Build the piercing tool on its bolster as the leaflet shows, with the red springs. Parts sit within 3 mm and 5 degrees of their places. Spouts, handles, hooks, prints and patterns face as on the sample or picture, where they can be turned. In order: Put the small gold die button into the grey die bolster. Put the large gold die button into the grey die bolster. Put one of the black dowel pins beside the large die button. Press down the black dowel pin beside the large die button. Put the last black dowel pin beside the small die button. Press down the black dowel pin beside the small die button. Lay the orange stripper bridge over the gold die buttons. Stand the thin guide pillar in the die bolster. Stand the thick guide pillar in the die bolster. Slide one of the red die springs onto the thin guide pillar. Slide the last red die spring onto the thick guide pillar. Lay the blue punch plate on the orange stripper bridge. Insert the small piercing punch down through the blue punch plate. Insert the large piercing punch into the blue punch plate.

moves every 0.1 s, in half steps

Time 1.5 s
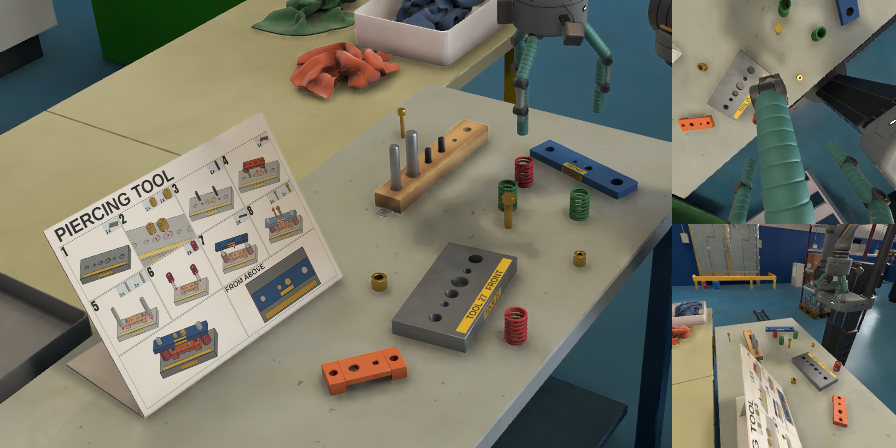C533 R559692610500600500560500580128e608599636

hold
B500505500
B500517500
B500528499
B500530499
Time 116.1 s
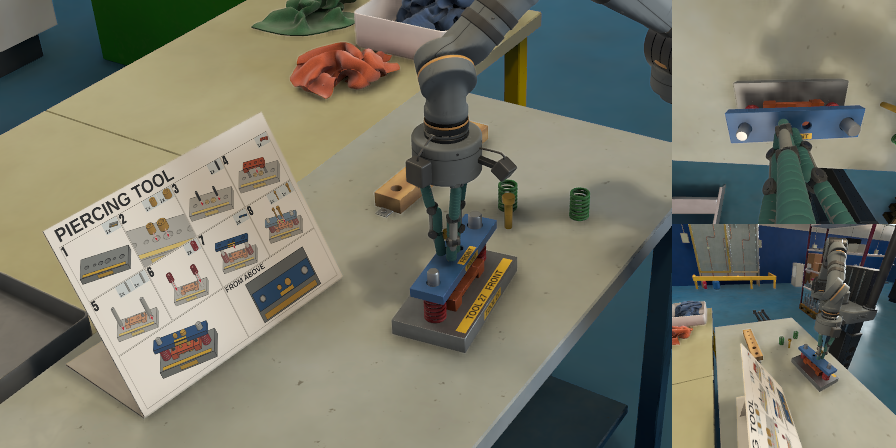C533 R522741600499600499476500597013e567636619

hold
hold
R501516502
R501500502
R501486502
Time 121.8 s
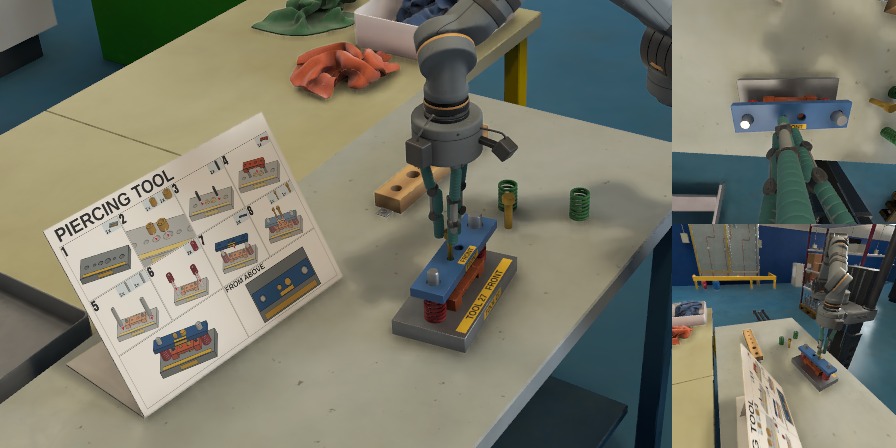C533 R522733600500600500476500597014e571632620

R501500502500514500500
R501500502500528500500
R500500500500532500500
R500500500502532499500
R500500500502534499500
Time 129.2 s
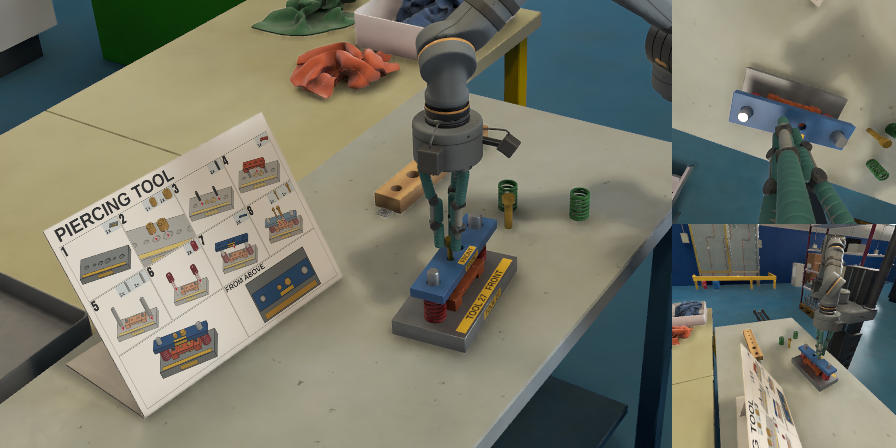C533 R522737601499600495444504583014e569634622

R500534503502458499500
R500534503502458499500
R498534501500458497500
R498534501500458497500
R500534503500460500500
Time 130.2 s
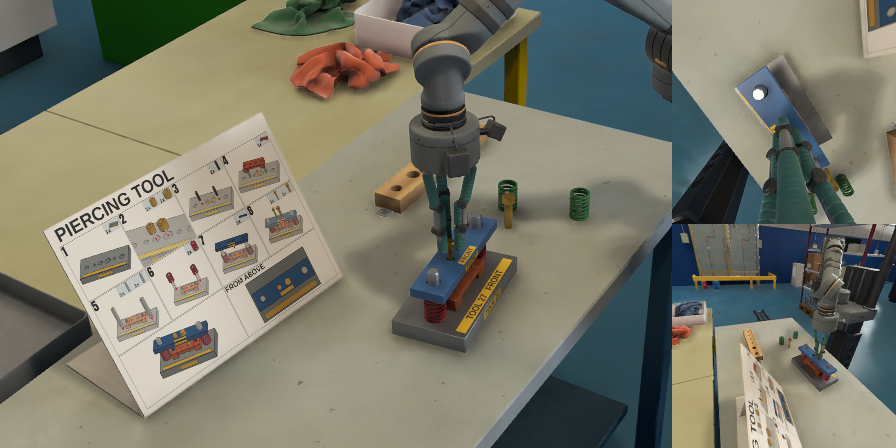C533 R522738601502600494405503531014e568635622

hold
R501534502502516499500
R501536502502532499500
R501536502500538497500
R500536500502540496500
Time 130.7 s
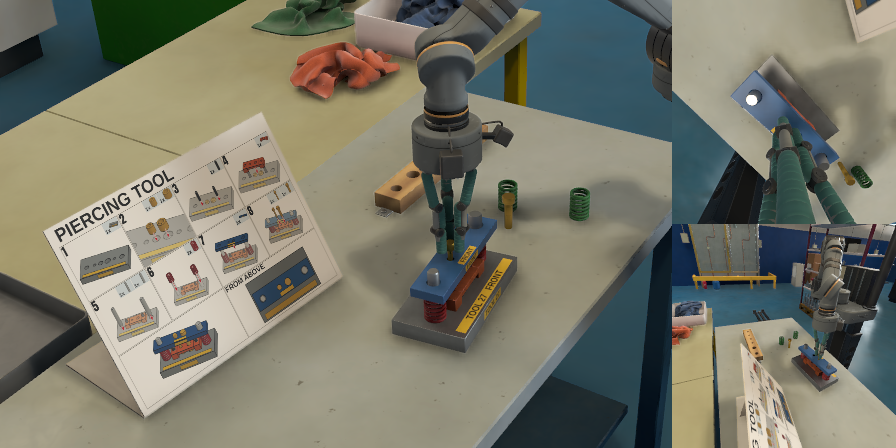C533 R522739601500600494414503552014e568635623

R500536500502540496500
R500536500503540498500
R501536502502540499500
R501538502500540497500e494518499
R500538500502540496500e496520498
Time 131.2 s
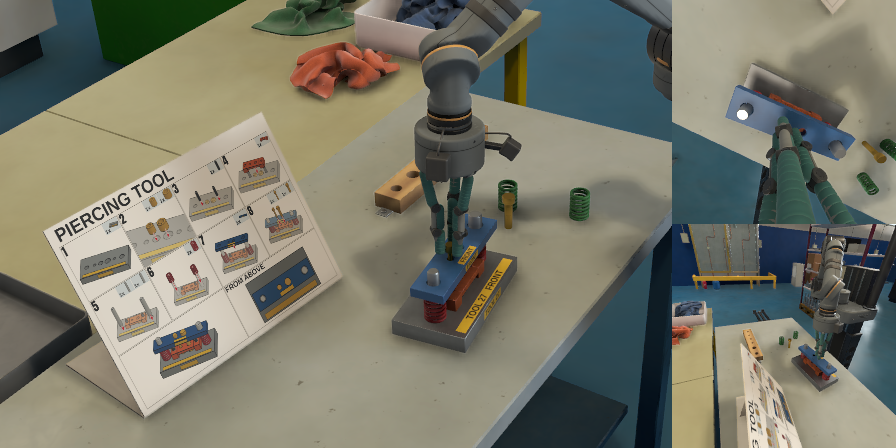C533 R522740601498600495439503579014e569635622

R500538500502540496500e492514493
R500536500502540496500e492512493
R500536500502540496500
R500536500503540498500
R501538502502540499500
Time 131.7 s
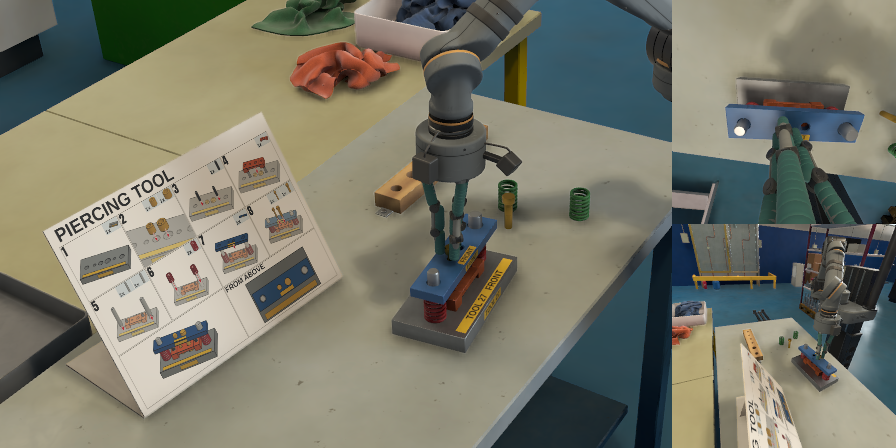C533 R522741600497600497472502596014e569635621

R501538502500540497500
R501538502500540497500
R500538500502540496500
R500536500502540496500
R500536500502540496500
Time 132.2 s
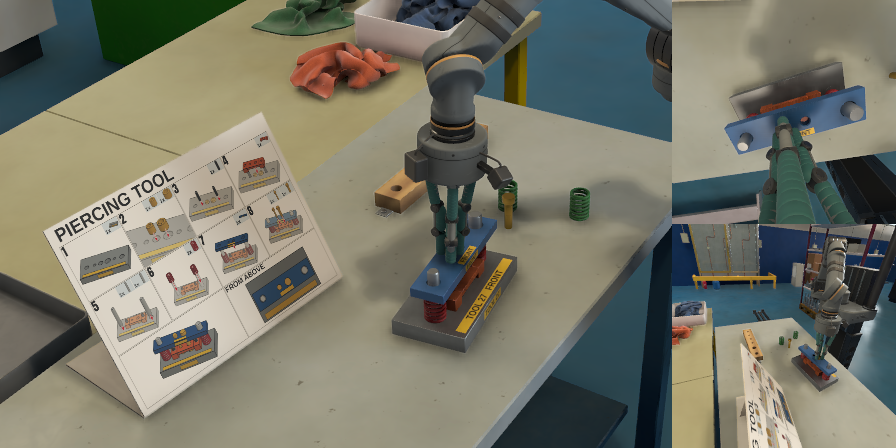C533 R522742600496600499508502600014e569635620

R501536502500540497500
R501538502500540497500
R500538500502540496500
R500538500502540496500
R500538500502540496500
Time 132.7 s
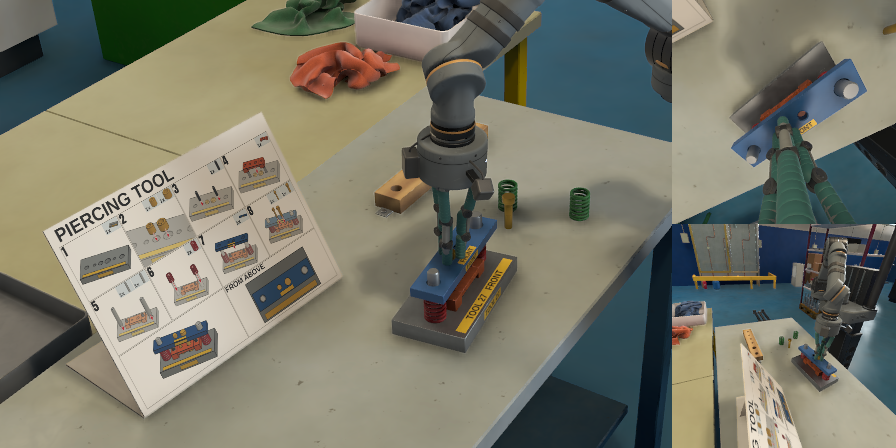C533 R522743600497600500543501590014e568636619

R501536502503540498500
R501536502503538498500
R501536502500524497500
hold
R500536500
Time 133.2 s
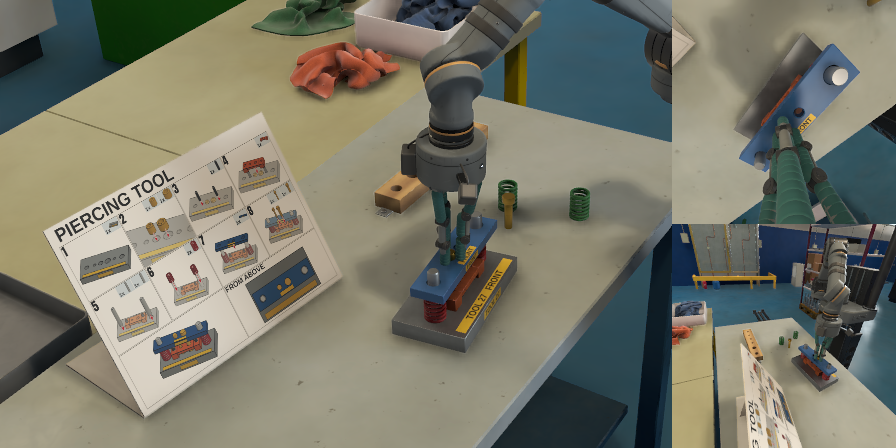C533 R522743600497600501561501579014e567636619

hold
R500534500502502499500
R500528500
R500520500
R500512500
R500506500502502499516
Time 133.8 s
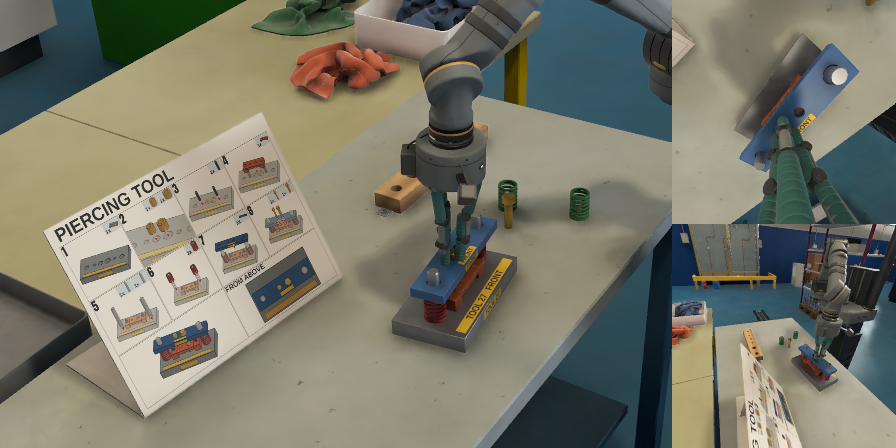C533 R522743600498600502562500579014e568636619

hold
R500504500
R503506500
hold
hold
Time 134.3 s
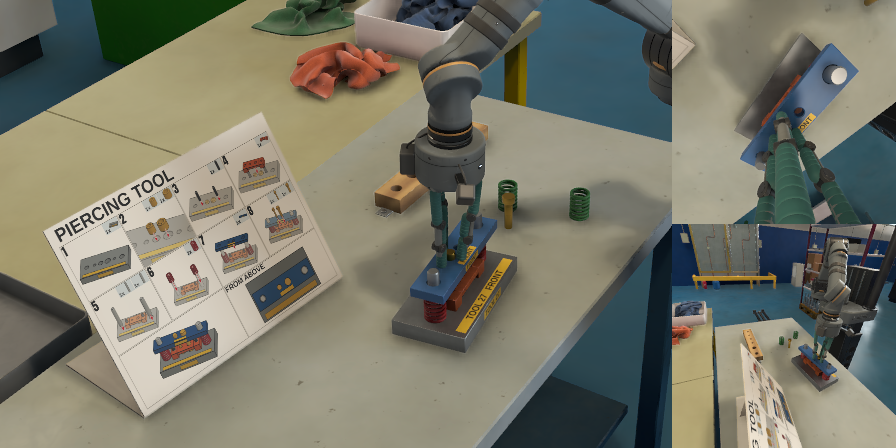C533 R522743600498600502562500578029e568636618

R503504500
R503496500
R500484500
R499478498
R498480497
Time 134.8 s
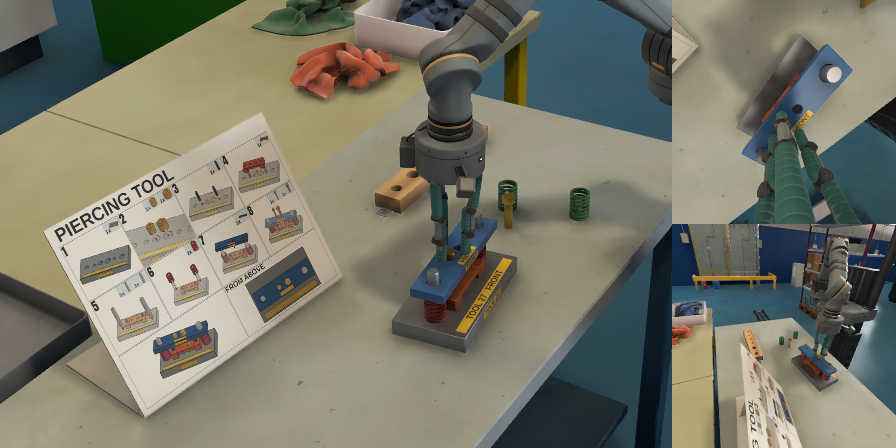C533 R522739600498600502562500578030e569634619

R499488498
hold
hold
R498502501500500500470
hold
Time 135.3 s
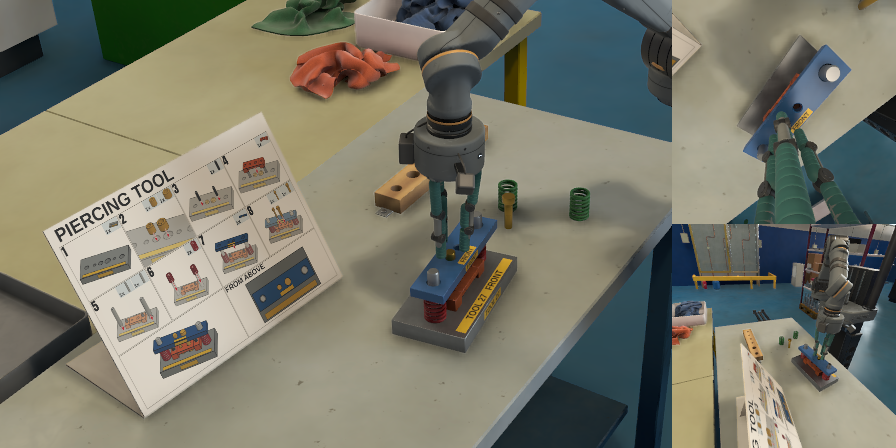C533 R522738600498600502562500578026e569634619

hold
hold
hold
hold
R500502500
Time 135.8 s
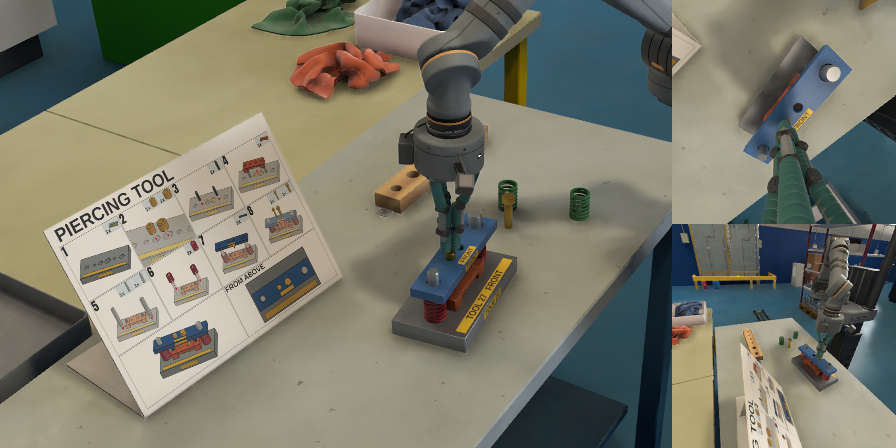C533 R522738600498600502562500578002e569634619

R500512500
R500522500
R500526500
R500526500
R500534500
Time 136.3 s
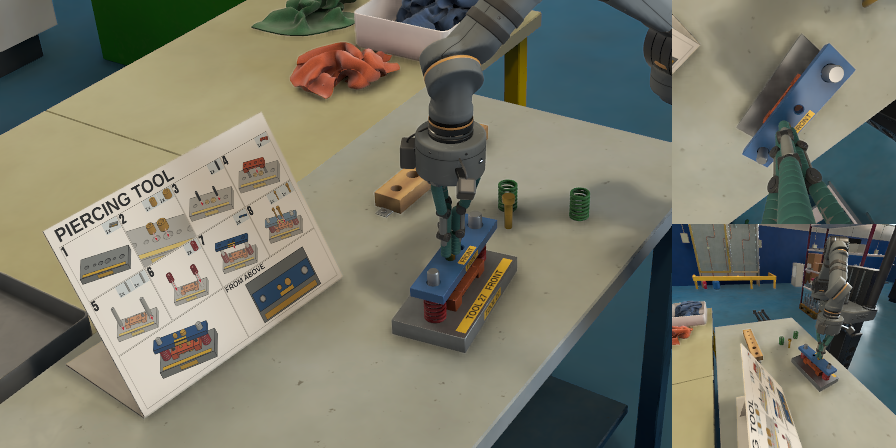C533 R522741600497600502562501578002e568635618

R500540500
R500542500
hold
hold
R500524500
R500506500
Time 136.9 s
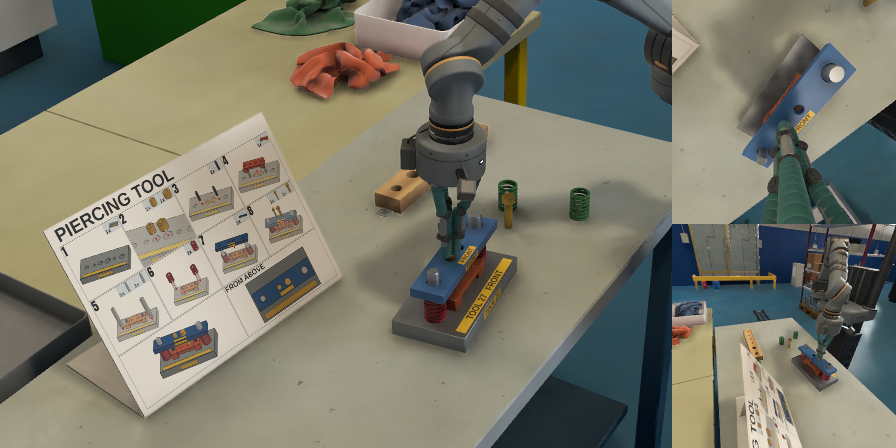C533 R522741600497600502562500578002e568635618

R501484504
R506462511500498500536
R521458537500496500500
R535472564499494498500
R542488582499490498500
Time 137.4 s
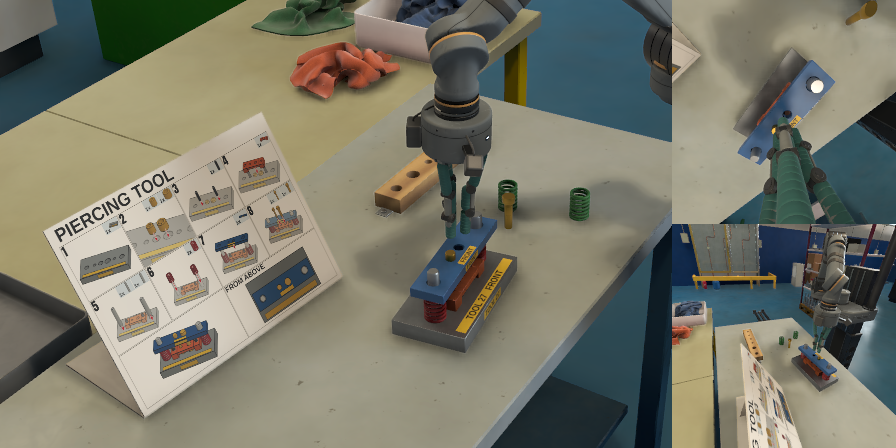C533 R526734607498600502560500580016e574630624

R545494589499490498500
R548498589499490498500
R548500589499490498500
R548504589500490497500
R547508591500490497500
